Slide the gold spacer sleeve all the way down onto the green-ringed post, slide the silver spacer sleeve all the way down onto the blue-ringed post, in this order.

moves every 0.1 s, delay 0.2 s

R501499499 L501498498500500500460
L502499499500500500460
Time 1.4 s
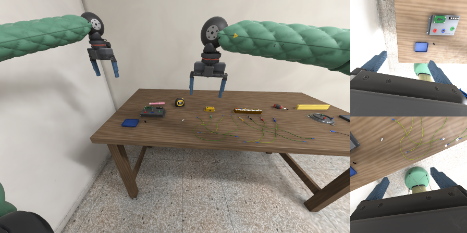C533 R532547374500600500596500473110e642511315 L408537417500600500596500473110e334513319

L504502500501500500460
L508506500501500500460
L513509501502500500460
L519515503503500499475
L523520504503500499500
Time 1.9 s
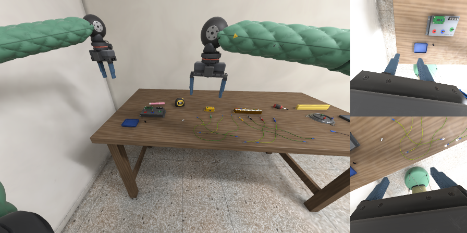C533 R532547374500600500596500473110e642511315 L410539417500600501596500473047e334513319

L527525505504500499500e510498513
L532528506505500499500e511498515
L535531507505500498500e513499518
L536532507505500498500e515498519
L536533507505500498500e516498520
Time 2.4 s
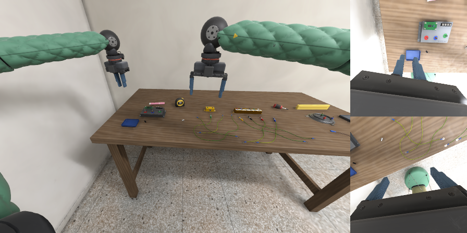C533 R532547374500600500596500473110e642511315 L425554421502600508596501473022e337513324

R500498498 L537533507506500498500e518499522
L536531507506500498500e517509525
L533529506505500498500e516514525
L529526506504500499500
L526523505504500499500
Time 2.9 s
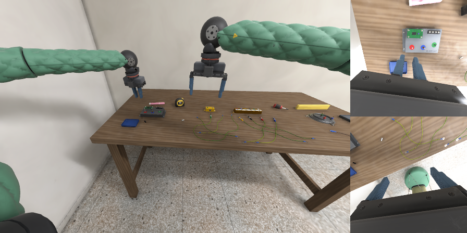C533 R531547374500600500596500473110e642510315 L444573426504598517596500473022e344514334

L523520504504500499500
L519516503503500499500
L516513502502500499500
L513510502502500499500
L509507501502500499500
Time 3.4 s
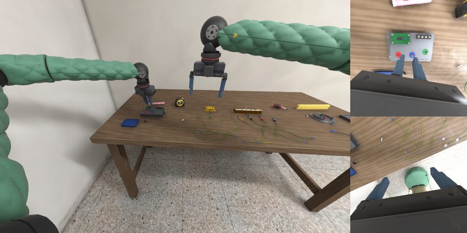C533 R531547374500600500596500473110e641510315 L457585429506597523596501474022e351516342

L506503500
hold
hold
hold
hold
hold
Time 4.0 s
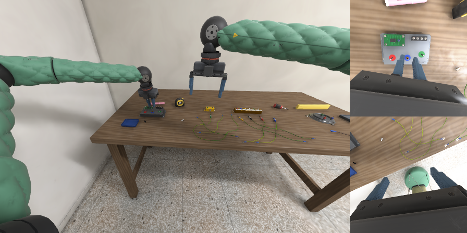C533 R531547374500600500596500473110e641510315 L460588429507597525596500473022e353516344

L501499499
hold
L501497498
Le505497504
hold
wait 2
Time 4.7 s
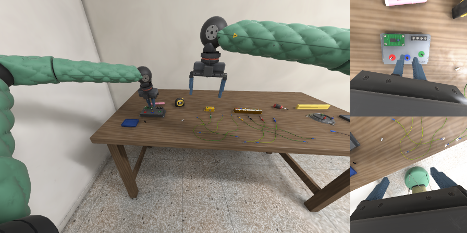C533 R531547374500600500596500473110e641511315 L461588429507597525596500474022e353516344

L501499499
L501501498
L501505498e502512507
L500511499e500520508
L500516499e501519508
L500515498e504510507
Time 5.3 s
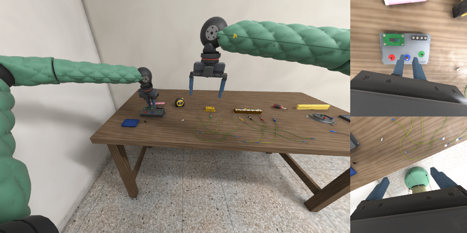C533 R531547374500600500596500473110e641511315 L461590429507597525596500473022e353518345

L501511498
L501507498
L500503499
L500500499
hold
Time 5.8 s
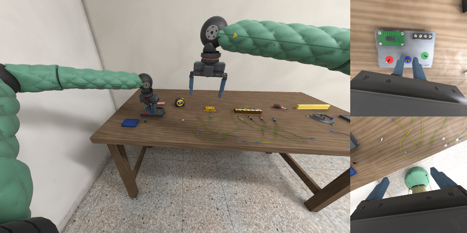C533 R531547374500600500596500473110e641510315 L461597429507597525596500473022e353522346

L501498499500500500478
hold
hold
hold
hold
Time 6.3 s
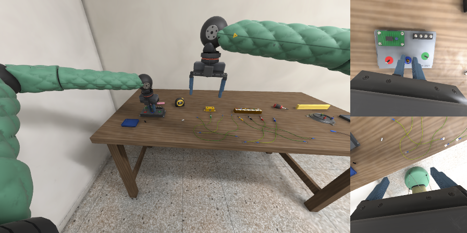C533 R531547374500600500596500473110e641510315 L461598429507597525596500473008e353523346

hold
L501495499
L501492499
L501486498
L502482498
L503480499
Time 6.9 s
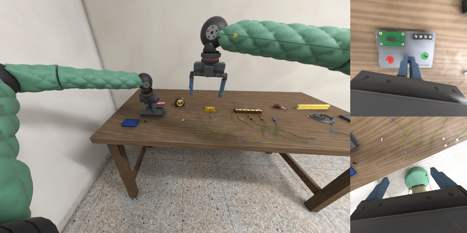C533 R531547374500600500596500473110e642510315 L460596429507597525596500474007e353522346

L506481499
L514486501e514491510
L520493503e520492515
L521497503e521494516
R500499499 L519500502
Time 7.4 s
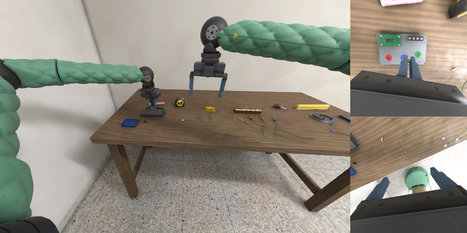C533 R531547374500600500596500473110e642511315 L465588430507597525596500473007e355519347

L515502501
L510504500
L505504500
L503503499
L501501499
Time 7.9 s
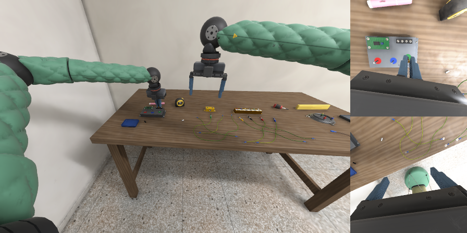C533 R531548374500600500596500473110e641510315 L472590431507597525596500474007e361517352

hold
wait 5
L500497499
hold
hold
hold
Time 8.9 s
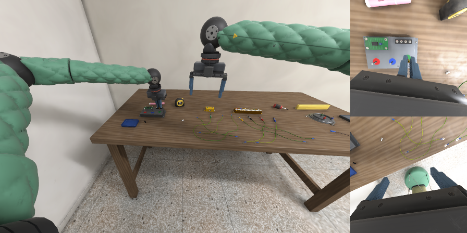C533 R531548374500600500596500473110e641510315 L472591431507597525596500473007e362518352

L501499498
L501501498
L500502499
L500502499
L501502498
L501502498
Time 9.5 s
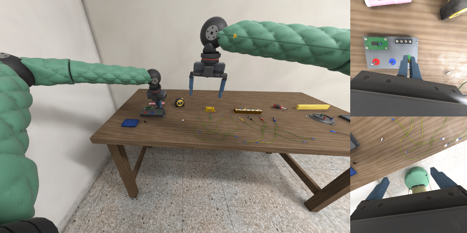C533 R531548374500600500596500473110e641510315 L472592431507597525596500473007e362518352

hold
L500499499
L500500499
L500501498
L501501498
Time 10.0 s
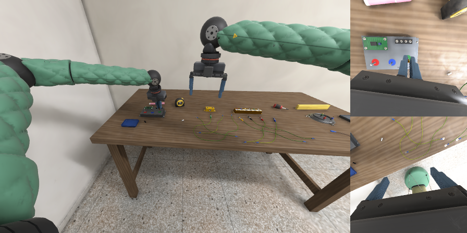C533 R531548374500600500596500473110e641510315 L472593431507597525596500473007e362519353

L501501498
L501501498
hold
hold
hold
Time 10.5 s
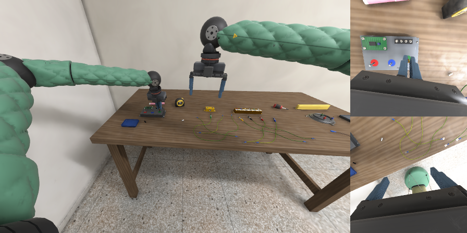C533 R531548374500600500596500473110e641510315 L472594431507597525596500474007e362519353

L500500499
L500503499
L501505499
L501506499
L500504499
L500502499
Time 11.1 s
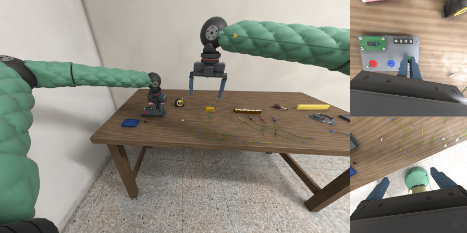C533 R531548374500600500596500473110e641511315 L472596431507597525596500474007e362520353

hold
hold
L501499499500501500515
hold
hold
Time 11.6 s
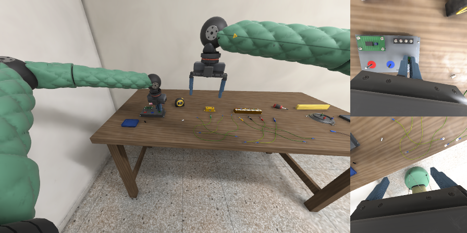C533 R531548374500600500596500473110e641511315 L472598431507597525596500473007e362521353

hold
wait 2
L500498498
hold
L500495499
L501491499
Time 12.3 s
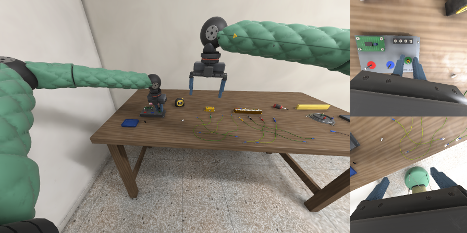C533 R531548374500600500596500473110e641510315 L472598431507597525596500473022e362521353

L501484499
L502480498501500500500
L508482495503503499500e504495501
L515488491505508497500e502499501
L521495489507511495500e499505501
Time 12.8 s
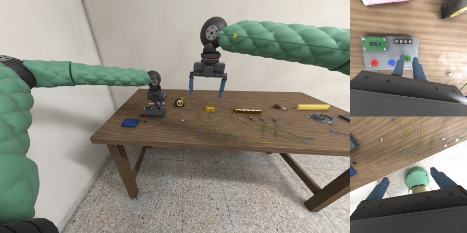C533 R531548374500600500596500473110e641510315 L473593431507596525596500473022e361520353

L523500488509512493500e499509502
L525502488509513493500e497511502
L526502487509513493500e499511503
L526502486509513493500e499511503
L526502486510514493500e498512503
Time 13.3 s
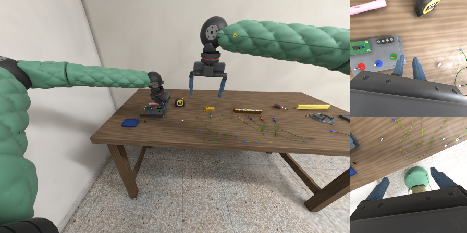C533 R531547374500600500596500473110e641510315 L484591426523591535589496454022e359521351

L526502486510514493500e500512504
L525502486509513493500e501513505
L524502487508512493500e501512505
L522502488508511493500e502511505
L520501489507510494500
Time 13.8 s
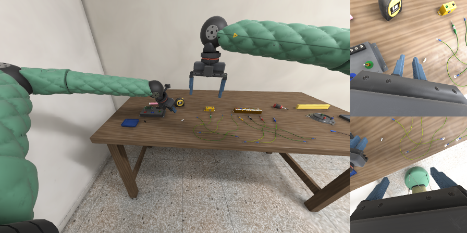C533 R531547374500600500596500473110e641510315 L497592420542581542575496434022e358526352

L518501490506510495500
L515500492505508496500
L512500493505506496500
L511500493504505497500
L509499495503504498500
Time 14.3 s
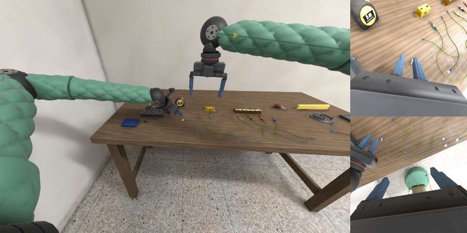C533 R531547374500600500596500473110e641510315 L507594414558570542560498420022e358531353

L506499496502503499500
L503500497501502499500
L502499498
hold
hold
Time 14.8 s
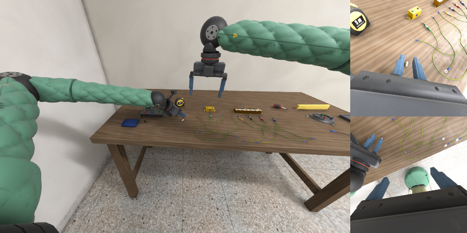C533 R531547374500600500596500473110e641510315 L512595412564565541553501415022e358533354

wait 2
L500502499
L500505498
L501510498500501500500
L501514499e504505505
L500514499
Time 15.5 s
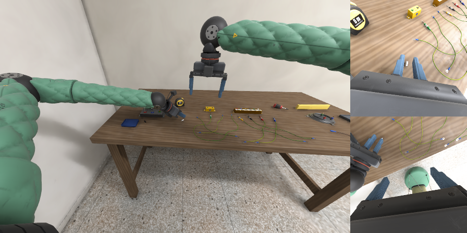C533 R531547374500600500596500473110e641510315 L512596412565564541553500415022e358534354

L501510498
L501506498500501500500
L500502499
L500501499
hold
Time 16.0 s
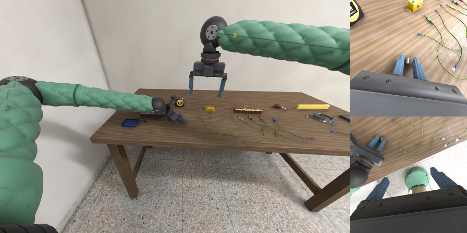C533 R531547374500600500596500473110e641510315 L512603412565564540552500414022e359537355

hold
hold
L500498499500500500478
hold
hold
hold
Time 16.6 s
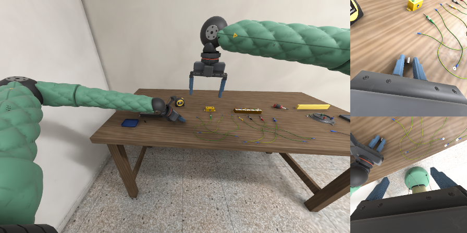C533 R531547374500600500596500473110e641510315 L512604412566564539551500414022e358537355

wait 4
L501497499500499501500
L501496499498498501500
L501493499496498502500
L501489499494497503500
L501486499492495505500
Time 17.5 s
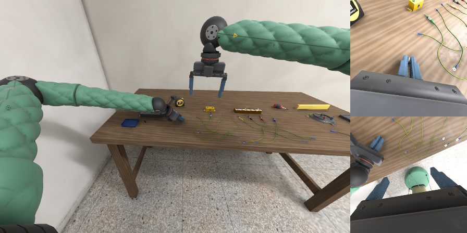C533 R531547374500600500596500473110e641510315 L512603412564566539553499415007e359536355

L501484499490494506500e516479507
L501481499488493507500e518476507
L500479499486492508500
L498480500486492509500
L495482501486492508500
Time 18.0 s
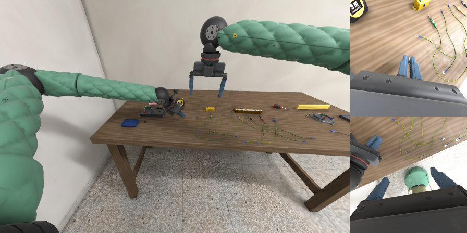C533 R531547374500600500596500473110e641510315 L512597412556575534560492420007e364526357

L492485502485492508500
L489487503485491508500
L485490504486491508500e514491506
L481494505486492509500e511493505
L478497506485492509500e510498506
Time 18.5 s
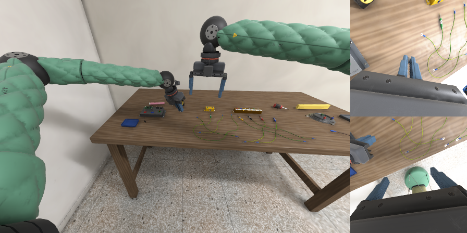C533 R531547374500600500596500473110e641510315 L508587413538591516575480437007e371518359

L476499507485491508500e509502506
L474500508485491508500e509502506
L474500507486492509500
L474499507486492509500
L475499507485492508500
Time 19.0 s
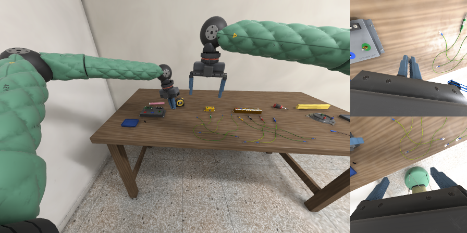C533 R531547374500600500596500473110e641510315 L495587417522597494587477456007e373515359

L474500507485492508500
L474500507486492509500e513503509
L474500507486491509500e514502509
L475499507486491508500e514505510
L476500506486492508500e513508510
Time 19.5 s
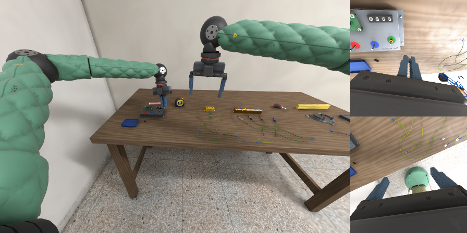C533 R531547374500600500596500473110e641510315 L480587422510595469596482476007e376516361

L477499506487493508500e514507510
L479499505489494507500e513508510
L482499504490494506500e512508509
L485499503491495505500e512507509
L487500503492496504500e512508509
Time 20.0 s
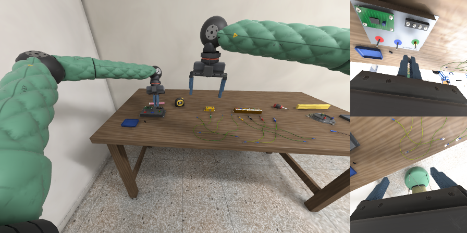C533 R531547374500600500596500473110e641510315 L467588426503585447600493495007e379518364

L490502502494497503500
L493504501496498503500
L496505500
L499504499
L500501499
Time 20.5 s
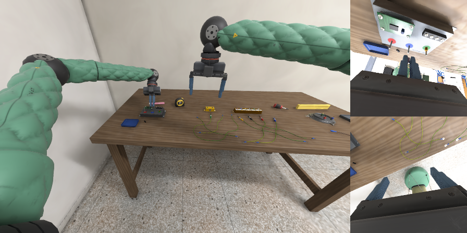C533 R531547374500600500596500473110e641510315 L460589428502577436600499503007e381520365

L500499499500499500500
hold
hold
hold
L501499499
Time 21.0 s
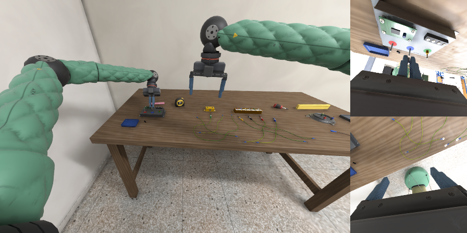C533 R531547374500600500596500473110e641510315 L460591428502577436600500504007e381521366

L501501500
L501503500500501500500
L501502499
L501500498
L501501498
L501501499
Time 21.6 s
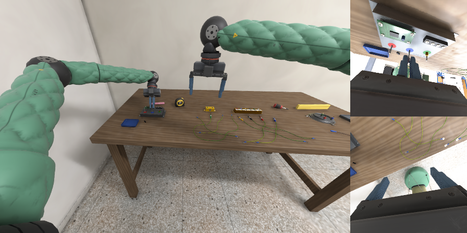C533 R531547374500600500596500473110e641510315 L460592428502576436600500503007e381522366

hold
hold
L501500498
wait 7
L501501499
hold
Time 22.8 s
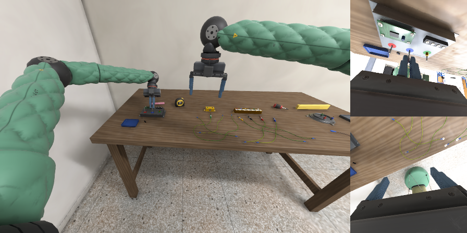C533 R531547374500600500596500473110e641510315 L460592429502576435600500502007e382522367

L501500498
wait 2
L501500499
L500499499
hold
L500499498
L501500498
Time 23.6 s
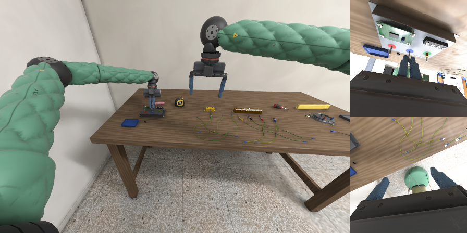C533 R531547374500600500596500473110e641510315 L460593428502577436600500503007e381522366

L501500499
L501500499
hold
hold
hold
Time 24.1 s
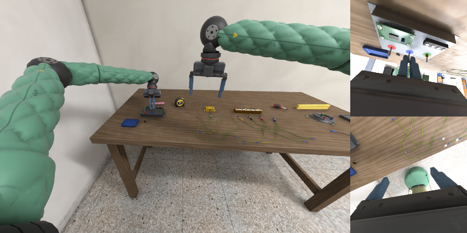C533 R531547374500600500596500473110e641510315 L460594428502577436600500503007e381523366

L501501499500500501505
L500503499501500501500
L501504499504500500500
L501503499506500500500
L500502499509500500500
L500502499511500500500
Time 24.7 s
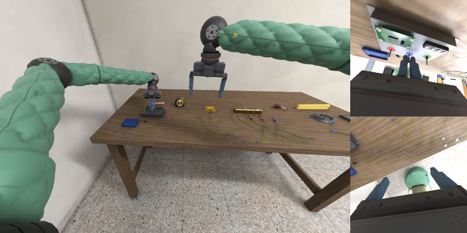C533 R531547374500600500596500473110e641510315 L460595428501577437600501503007e381523366

L500501499510499500500
L501502499509500500500
L501502499507500500500e502499501
L501501499505500500500
L501499499504500500500
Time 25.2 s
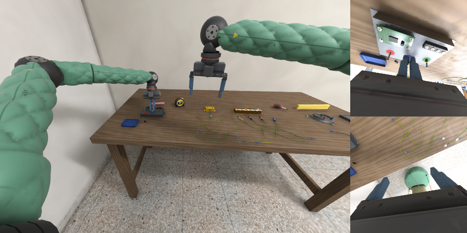C533 R531547374500600500596500473110e641510315 L460598429501588452600500503008e375521363

L500500499503500501500
hold
hold
hold
L500498499
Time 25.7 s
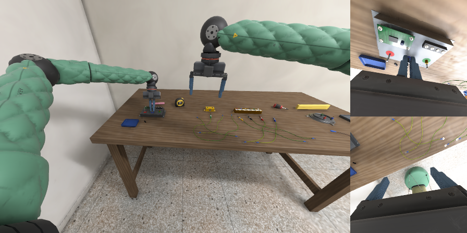C533 R531547374500600500596500473110e641510315 L460598429500591458600501502007e374520362

hold
hold
hold
L501498499500500500514
hold
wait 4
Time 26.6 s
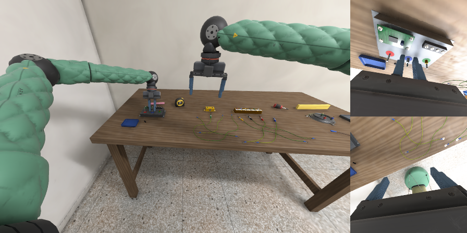C533 R531547374500600500596500473110e641510315 L460598429500591458600501503021e374520362

hold
L500496498
L500491498
L501484499
L501478501500500500529
L501472505e511493504
L500468511e514491505
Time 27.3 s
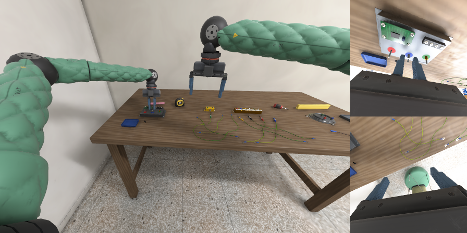C533 R531547374500600500596500473110e641510315 L460594429500591458600501503021e374519361

L500468518e519494509
L500470521e522496511
L501474520e522496510
L500478517e521497510
L500481512
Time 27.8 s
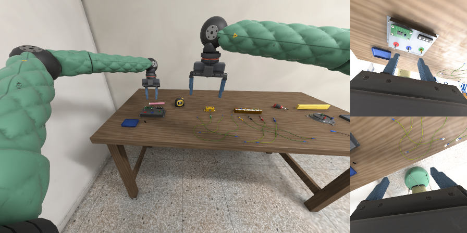C533 R531547374500600500596500473110e641510315 L460578438501591458600500503050e379514362

L500486508
L501490505
L501494502
hold
hold
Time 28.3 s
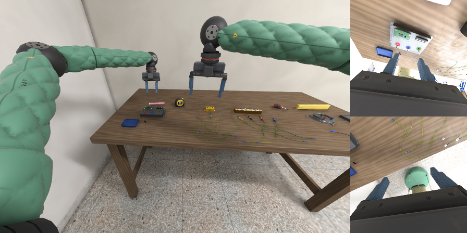C533 R531547374500600500596500473110e641510315 L459571444501591458600501503050e384511364

L501498499
hold
hold
hold
hold
